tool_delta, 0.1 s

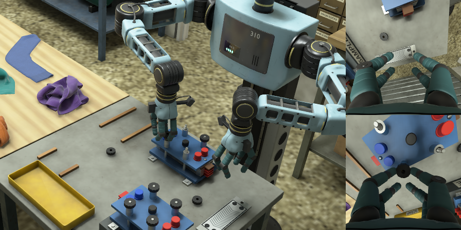R 57 1006 1304, 0 100 0, 33 0 -95, 24, tips 18 -20 131, 19 20 131, -19 13 129, -19 -13 129. L 256 980 1139, 0 100 0, 87 0 50, 39, tips 18 28 131, 19 -28 131, -19 -27 131, -19 27 131. Base. Camera 1125, 5 58 81, 100 -9 0

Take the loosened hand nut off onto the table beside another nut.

R500500499500500500485t500507498i500490497m500497499r500503499 L501500500500500500499t500500500i500500500m500501500r500500500 B500500500
